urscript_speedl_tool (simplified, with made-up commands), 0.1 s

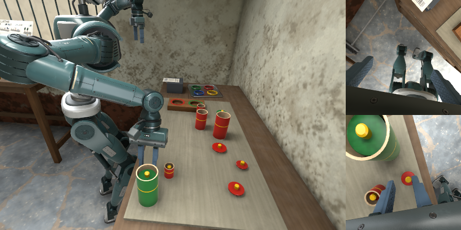R -64 430 416, -4 97 -25, -99 0 16, 32. L -199 161 1156, 0 100 0, 44 0 -90, 110. Base. Camera 1321, 2 51 86, 100 -4 0

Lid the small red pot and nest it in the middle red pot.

right: speedl(in_tool([0.000, 0.018, 0.023, -0.02, -0.01, 0.05]), a=5)
right: rq_move(181)
left: speedl(in_tool([0.000, 0.000, 0.000, 0.00, 0.00, 0.00]), a=5)
left: rq_move(0)
set_base([0.000, 0.000, 0.00])
